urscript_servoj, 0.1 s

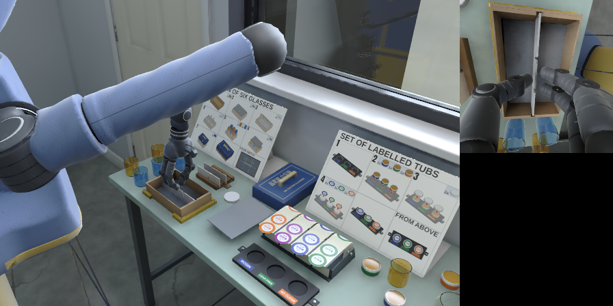R joints 109 16 -119 124 -61 10 3, 530 5 75, -13 -3 -99, -98 -17 14, 11, tips 0 -18 176, 15 16 178, -15 16 178. Torso joints 652. Base. Camera 37 -1097 931, 46 71 -53, 84 -55 -1
servoj([1.9017, 0.2822, -2.0763, 2.1569, -1.0590, 0.1829, 0.0594])
rq_move(237)
set_thumb([0.000, -0.018, 0.176])
set_index([0.015, 0.016, 0.178])
set_middle([-0.015, 0.016, 0.178])
set_torso([0.652])
set_base([0.000, 0.000, 0.0000])

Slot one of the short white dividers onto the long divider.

servoj([1.9349, 0.2824, -2.0635, 2.1427, -1.0651, 0.2303, 0.0505])
rq_move(236)
set_thumb([0.000, -0.018, 0.177])
set_index([0.015, 0.016, 0.177])
set_middle([-0.015, 0.016, 0.177])
set_base([0.000, 0.000, 0.0001])
